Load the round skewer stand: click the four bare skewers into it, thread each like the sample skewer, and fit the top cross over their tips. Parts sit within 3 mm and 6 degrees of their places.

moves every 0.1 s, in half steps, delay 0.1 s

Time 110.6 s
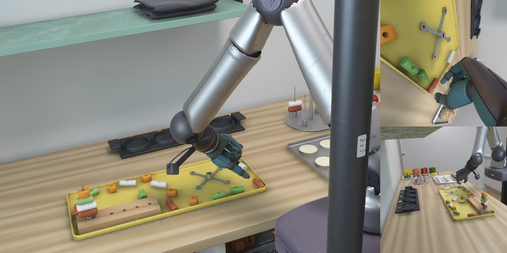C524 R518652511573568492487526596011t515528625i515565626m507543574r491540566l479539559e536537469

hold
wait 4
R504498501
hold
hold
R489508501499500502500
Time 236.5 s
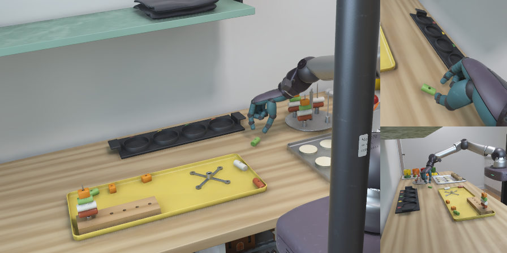C524 R538655583477597490417486554012t515527624i516566626m506544574r490540566l479539560e620584504

hold
hold
R497496497
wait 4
R490508486500502500500
R482518473e507506498
R481528470e507510498
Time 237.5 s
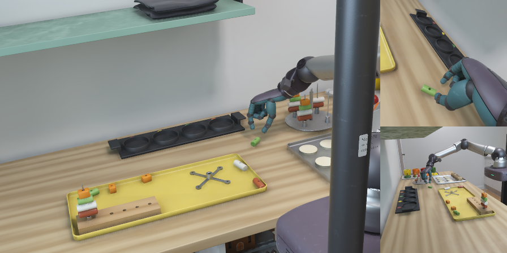C524 R538654582477597490417486554012t515527624i516566626m506544574r490540566l479539560e620584504

R486536478e506518502
R494536487e502520505
R498534495e500520506
Re501514504
R499512497
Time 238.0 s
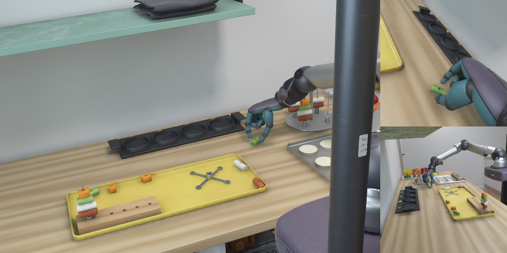C524 R535661579477597490417486555012t515527624i516566626m506544574r490540566l479539560e621587504

hold
Rt500505500i500494500
hold
Rt500505500i500495500
Rt500502500i500496499
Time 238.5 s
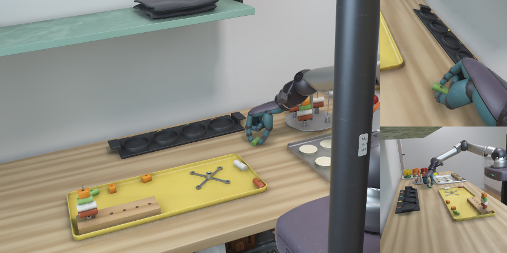C524 R535662579477597490417486555007t515531624i515562626m506544574r490540566l479539560e621588505

Rt500504499i501494498m500500498r500500498l500500498
Rt500506498i501493498m500500497r500500497l501500497
Rm500500497r500500497
Rm500500497r500500497l501501498
Rm500500497r500501498l500501498
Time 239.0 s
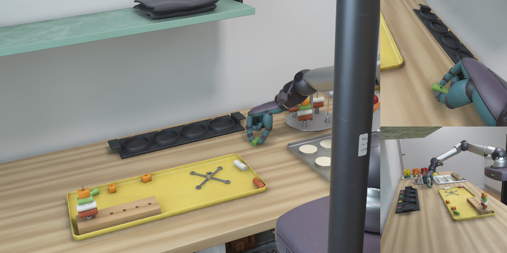C524 R535662579477597490417486555005t515531624i516560626m506544571r490540564l479539557e621588505

hold
hold
R501474498
R506448502499502502500
R523418514499510502500
R547404531500518500500
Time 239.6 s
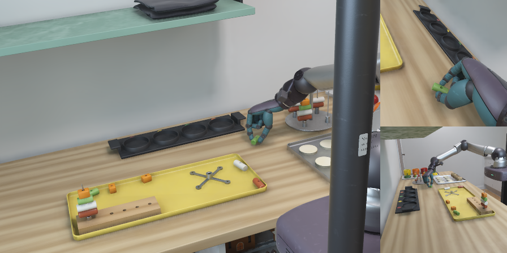C524 R535660579477597490418486555005t515531624i516560626m507544569r490541562l479540555e621586504

R571404552500528500500
R590412565500534500500
R601422575500540500500
R608430579500542500500
R611434582500544500500
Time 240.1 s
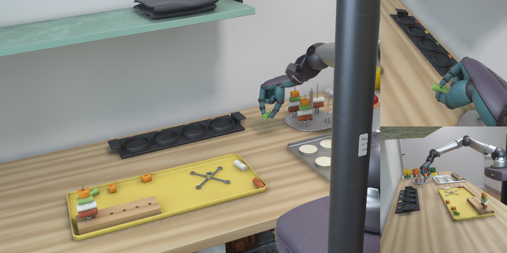C524 R548643588475597494428486568005t515531624i516560626m507544569r490541562l479540555e622576499

R613438583500544500500
R613440583500544500500
R615444584500544500500e485494506
R615446584501546498500e481498512
R615452584501546498500
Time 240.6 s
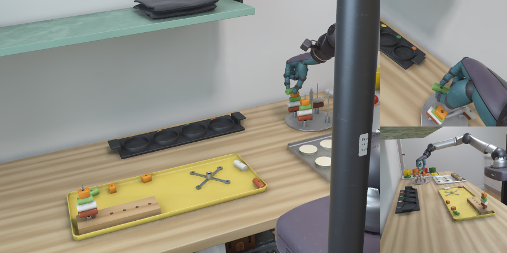C524 R570631605474597501451486586005t515531624i516560626m507544569r490541562l479540555e621572498

R612464581501544498500
R603482575500542500500
R580510557500532500500
R551530536502522501500
R526530517
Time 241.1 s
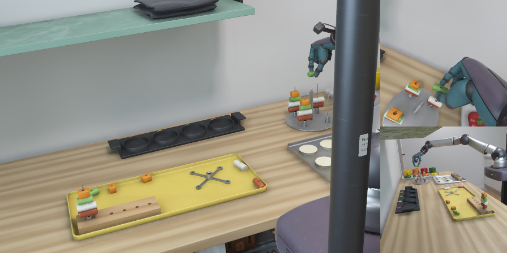C524 R591626621476597507477487596005t515531624i516560626m507544569r490541562l479540555e616575502

R511520506
R504508501501502498500
R501502498
hold
Rt502506499i501495499r500501499
